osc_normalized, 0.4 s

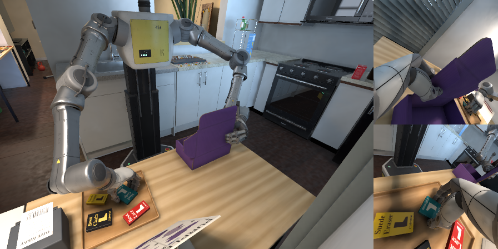R 633 -363 820, 0 0 -100, -48 88 0, 54, tips 12 13 134, 25 83 135, 7 82 135, -11 82 132. L 680 118 933, -3 -98 -18, -100 3 0, 3, tips 15 -29 134, 24 -48 134, 7 -49 133, -11 -51 132. Base. Camera 1098 -416 1397, -69 49 -53, 55 83 5

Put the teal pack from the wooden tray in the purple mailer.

[0.000, 0.000, 0.000, 0.000, 0.000, 0.000, 0.34, 0.018, 0.220, -0.049, -0.011, -0.134, -0.025, -0.002, -0.045, -0.015, 0.000, -0.034, -0.001, 0.000, 0.000, 0.000, 0.000, 0.000, 0.000, 1.00, 0.000, 0.000, 0.000, 0.002, -0.007, 0.007, 0.000, 0.000, 0.000, 0.000, 0.000, 0.000, 0.000, 0.000, 0.000]
